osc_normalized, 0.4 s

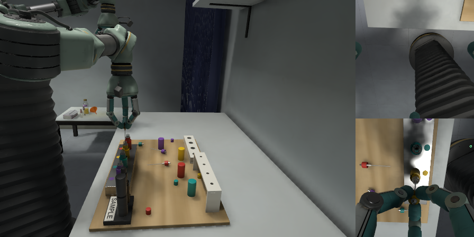R 330 -424 159, -2 -5 -100, -50 87 -3, 10, tips 0 -11 147, 8 5 145, -16 9 146. L 452 -25 360, 0 0 -100, 0 -100 0, 142, tips 0 82 147, 71 -41 147, -71 -41 147. Base. Camera 76 -1011 400, 58 74 -33, 79 -61 4

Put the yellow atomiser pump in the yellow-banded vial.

[-0.005, 0.006, -0.057, -0.014, -0.024, 0.000, 1.00, 0.000, 0.000, 0.000, 0.000, 0.000, 0.000, 0.000, 0.000, 0.000, 0.000, 0.000, 0.000, 0.000, 0.000, 0.000, -1.00, 0.000, 0.000, 0.000, 0.000, 0.000, 0.000, 0.000, 0.000, 0.000, 0.000, 0.000, 0.000]
